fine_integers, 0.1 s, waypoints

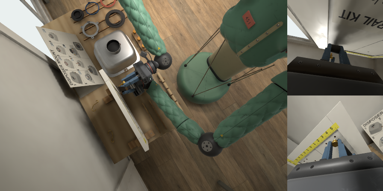R 746 -111 386, 100 0 0, 0 -89 -46, 19. L 772 -109 276, 70 0 71, 0 100 0, 25. Base. Camera 769 112 1261, -7 -14 -99, -86 51 -1
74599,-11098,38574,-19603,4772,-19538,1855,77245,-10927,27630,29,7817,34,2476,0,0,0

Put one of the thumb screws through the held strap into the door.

74602,-11093,38672,-23813,-4164,-23800,29,77236,-10960,27645,35,7816,36,0,5,-8,-6
